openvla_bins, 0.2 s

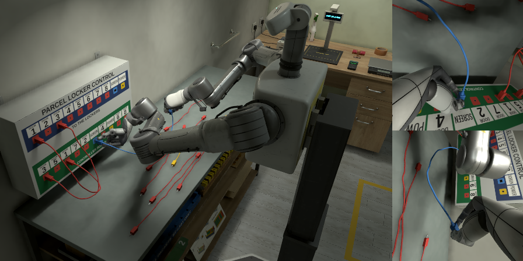R -121 -94 1647, -24 30 93, -94 16 -29, 3, tips 16 38 134, 17 65 135, 7 48 69, -11 46 61. L -400 43 1454, -93 20 -30, 1 -82 -57, 1, tips 17 -39 134, 17 -64 135, 7 -49 68, -11 -46 61. Base. Camera 1028, 3 -83 -56

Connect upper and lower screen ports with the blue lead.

128 128 128 128 128 128 0 128 128 128 128 128 128 128 128 128 128 128 128 124 127 128 128 128 128 0 128 126 126 128 131 125 128 128 128 128 127 127 128 128 128
